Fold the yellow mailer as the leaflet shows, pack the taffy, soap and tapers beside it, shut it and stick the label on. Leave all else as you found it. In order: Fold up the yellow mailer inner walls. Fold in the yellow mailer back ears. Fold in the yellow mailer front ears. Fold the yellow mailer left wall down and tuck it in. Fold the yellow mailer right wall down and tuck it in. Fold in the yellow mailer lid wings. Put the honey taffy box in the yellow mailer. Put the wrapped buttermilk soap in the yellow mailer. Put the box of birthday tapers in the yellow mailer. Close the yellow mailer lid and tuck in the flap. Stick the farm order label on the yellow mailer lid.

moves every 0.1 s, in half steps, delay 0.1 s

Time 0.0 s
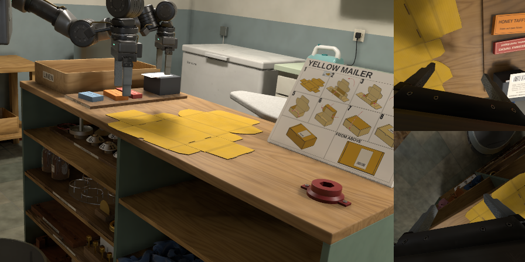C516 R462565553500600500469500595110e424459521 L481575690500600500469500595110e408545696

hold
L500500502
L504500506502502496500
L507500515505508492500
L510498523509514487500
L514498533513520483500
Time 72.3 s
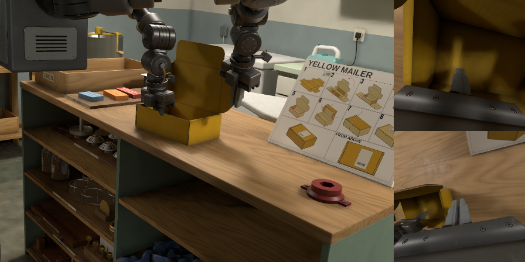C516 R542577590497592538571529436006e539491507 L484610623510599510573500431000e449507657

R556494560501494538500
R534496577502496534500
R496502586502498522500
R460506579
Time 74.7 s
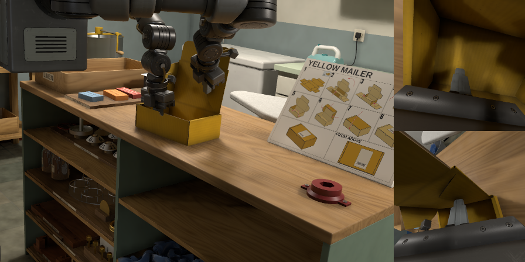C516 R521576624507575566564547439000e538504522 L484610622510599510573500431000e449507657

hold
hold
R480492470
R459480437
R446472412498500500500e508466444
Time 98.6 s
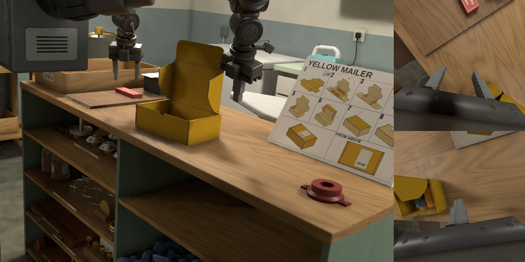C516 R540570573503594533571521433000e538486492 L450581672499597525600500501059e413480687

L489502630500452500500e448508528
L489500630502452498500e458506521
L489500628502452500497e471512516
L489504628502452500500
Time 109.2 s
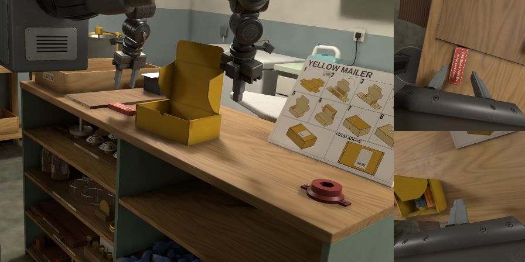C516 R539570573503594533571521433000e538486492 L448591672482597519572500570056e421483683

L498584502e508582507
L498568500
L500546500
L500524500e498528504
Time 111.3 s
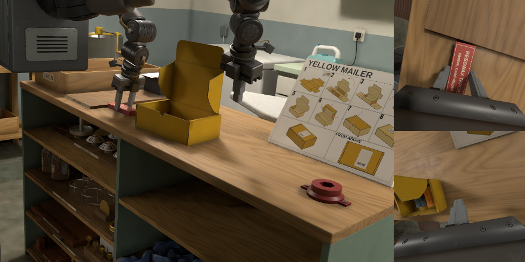C516 R540570573503594533571521433000e538486492 L447608672482597518572500570044e423501685

L502426498
L500406498
L500426500
L498466500
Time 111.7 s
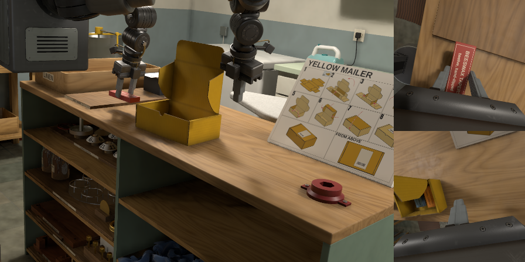C516 R540570573503594533571521433000e538486492 L448593672482597519572500569044e420490686

hold
hold
hold
hold
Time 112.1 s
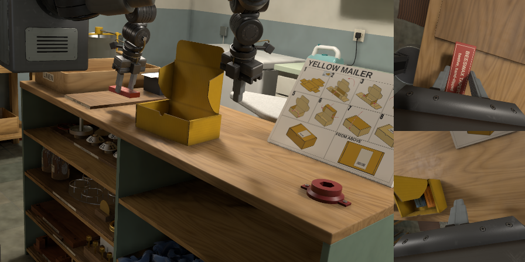C516 R540570573503594533571521433000e538486492 L448592672482597518572500570044e420490686

L500466476e507472490
L504440450e520440473
L506442414500498500500e541434455
L508472390e560464444
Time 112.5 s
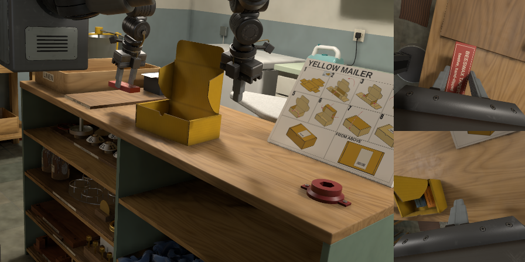C516 R539570573503594533571521433000e538486492 L448584664482597519572500570044e423481681

L521492379500496500500e575490433
L539500383
L558502394500496500500
L573502403
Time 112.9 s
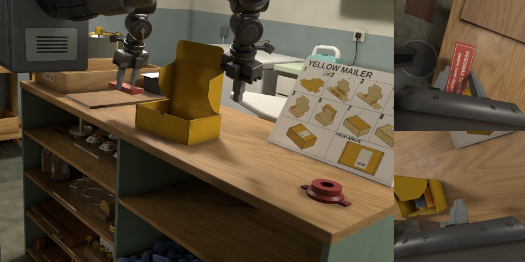C516 R540570573503594533571521433000e538486492 L455583641482597519570499571044e438481668

L585502410500496500500e571500407
L592502415e566488397
L598500421500498500500e560494392
L601500431500498500500e551510401
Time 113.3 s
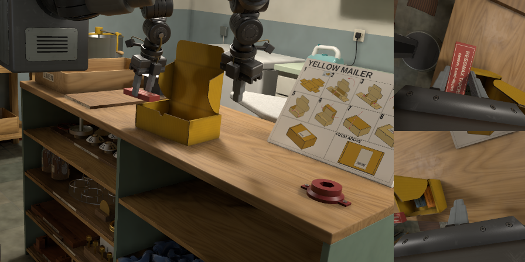C516 R540570573503594533571521433000e538486492 L472584624481596518569500573044e451481648

L609500458e543518411
L611502488498498498500e536528422
L588518506e526538446
L551538510
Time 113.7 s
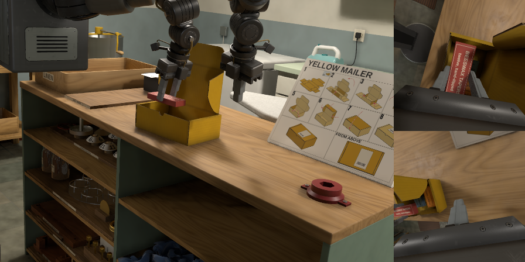C516 R540570573503594533571521433000e538486492 L491584619480597518567500574044e457484635

L519562509
L506578506
L500576502
L498560500502500500514
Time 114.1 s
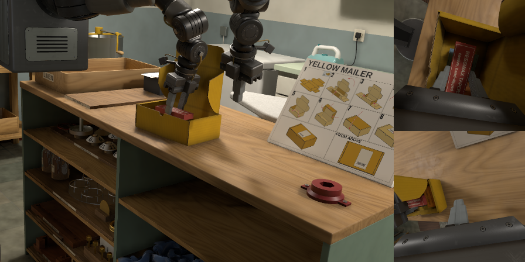C516 R540570573503594533571521433000e538486492 L495596620481597517568500574044e460494630

L500534500
hold
hold
hold
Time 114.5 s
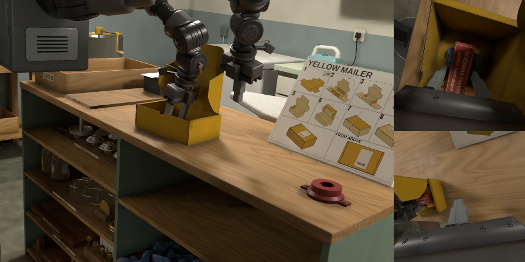C516 R540570573503594533571521433000e538486492 L495603620480596518567500574058e461501628

hold
hold
hold
L498456500
L492414497
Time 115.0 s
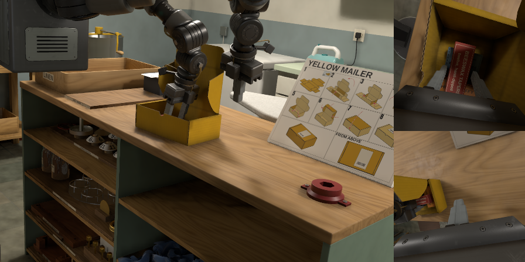C516 R540570573503594533571521433000e538486492 L495602620481596518567500574058e461500629

L468398494
L439416487498500500494
L414440498e465434566
R498494504 L403458517500500500484e461438565
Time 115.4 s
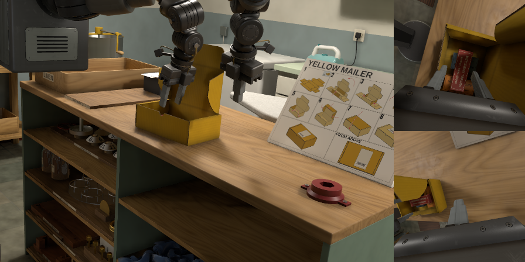C516 R540570573503594533571521433000e538486492 L490586619481597518568499574058e458488635

R491468517 L401470539500504502500e455446571
R482438533498500500500 L412472552498512500493
R475420542496498500500 L430474553496528498500
R473416546 L442478548494546496493
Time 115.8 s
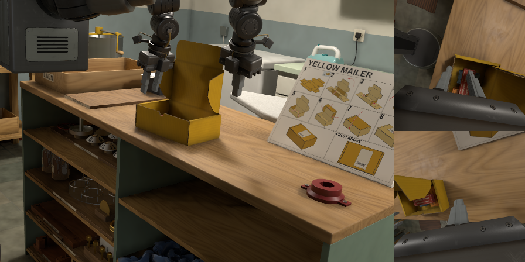C516 R538563577503594533571521433000e537480496 L470578626483597518571499570036e447475652

R473418544496498500500 L453480543492556495500
R475418542 L459480541492558493494
R475422546496500498500e476438552 L471476544494556494500
R472426554 L480472551494556494493
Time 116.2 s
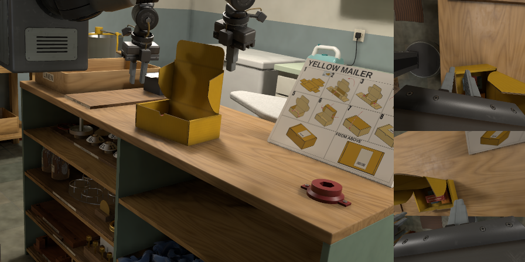C516 R533549584503595531571520433000e535472503 L462575633493598518590499545023e439471661

R467438566 L496470552494556494500e434470553
R466454576498498500500 L510468553492556493494e432476549
R466472584496498500500 L524466550492556493500e437480543
R468486586 L533466547492558493497e439486542
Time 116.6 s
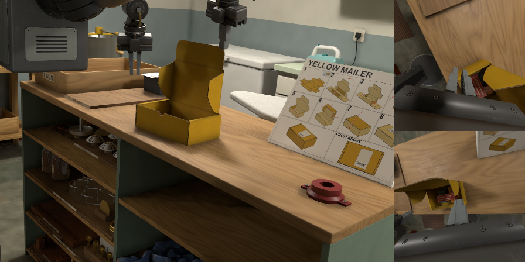C516 R527537596504596529572518433000e530463515 L461569643504599515600495508010e427466671

R467494590498500500500 L535468545495558492500
R467498590498500500500 L535468545495558492495
R467498590 L533466545495556492500
R467498590498498500500 L533466545492558493500
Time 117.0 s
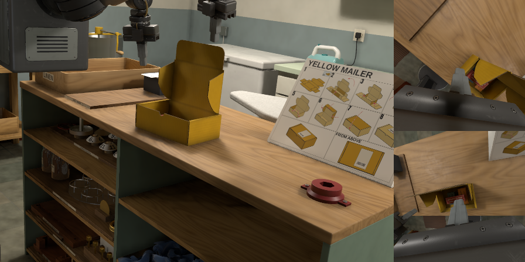C516 R521535613504596527572516433000e524461533 L467563652513599507595490471000e416464679

R467498590498498500500 L531466542492558493500
R468500586 L531468540494554494500
R478500557498500498500 L520480528496536494500
hold
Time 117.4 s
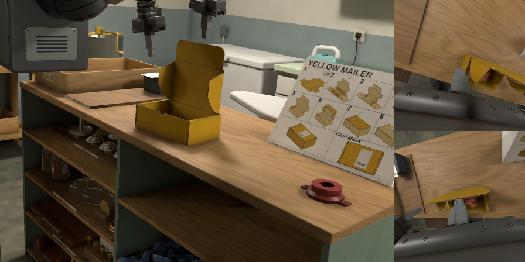C516 R514535633503597525573515433000e512462554 L474556661518598496575483436000e407464684

L502498498
R502498494
hold
hold
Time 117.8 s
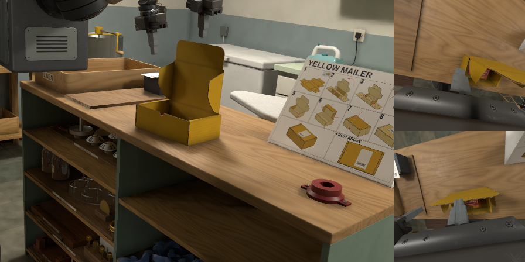C516 R514534633504597525573514433000e512462555 L475555661519598495573482434000e407464684

R494518504
R490536505502502500500
R492538501
R496524498
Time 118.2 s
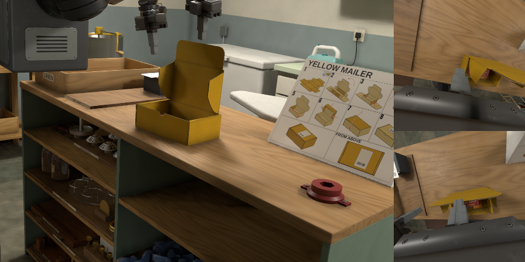C516 R513538634504597525573514433000e513463555 L474555662519598495573482434000e407464684

R489514487502500498500
R480518476502500496500
R472522470504502494500
R470526468507502492500e518500473
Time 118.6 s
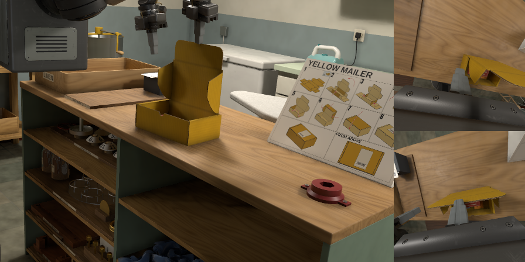C516 R510539632506596527572515433000e515464553 L474555661519598495573482434000e407464684

R469536464509502493500 Le500492496
R467548463509502493500
R468560466509502493500
R474564472509502491500
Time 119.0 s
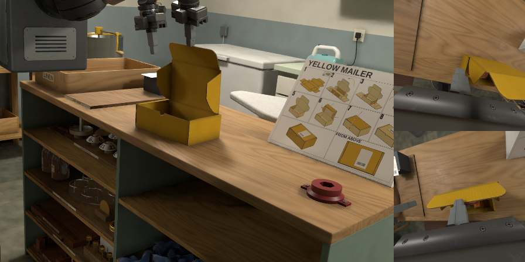C516 R504542625512593533572515432000e518464547 L474555661519598495573482434000e407463684

R481560481509502491500
R489556489509502491500
R496554498508502495500
R502552502506502494500
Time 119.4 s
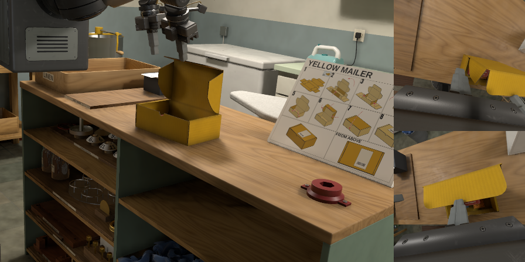C516 R500553621519590539572514432000e520469548 L475555662519598495573482434000e407463684

R496546496509502493500
R485540485511502489500 L504504502
R472536472 L524516500493504508500
R465540463504500496500e490516521 L549530492487506513500
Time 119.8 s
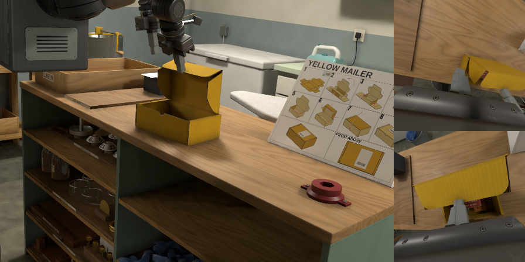C516 R498563619525586544572514432000e521476552 L475556662519598494573482434000e409464683

R467544463 L574534471
R472548468 L586532450
R478548474500500500500 L585528428
R480544476502500498500 L576530417
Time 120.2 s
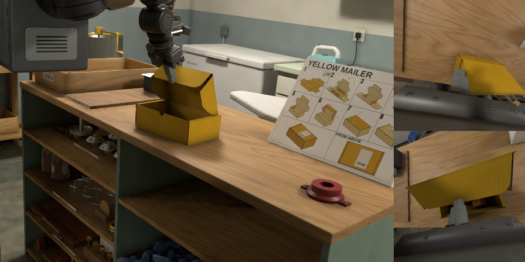C516 R492569613525585546572515432000e520479555 L487561657513599488572483433000e421468678

R483540481 L565534408
R489532487 L555540408e568528443
R494524494 L540540419
R498514498 L527538438
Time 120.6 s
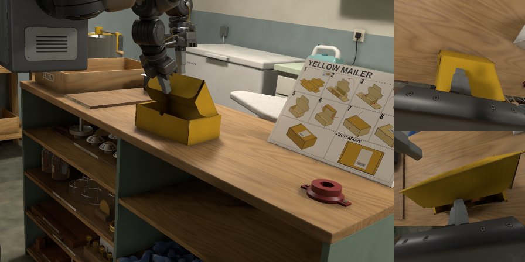C516 R489577610526584547572515433000e519484559 L500568640513599489572483433000e437474666

R500510498 L520534447
R500508500 L517532453498500500500
L512522467
hold
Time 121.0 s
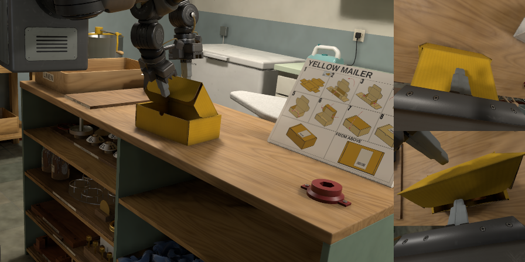C516 R489578609526585547572515433000e519486559 L505575628513599489572483433000e444479660

hold
hold
hold
hold
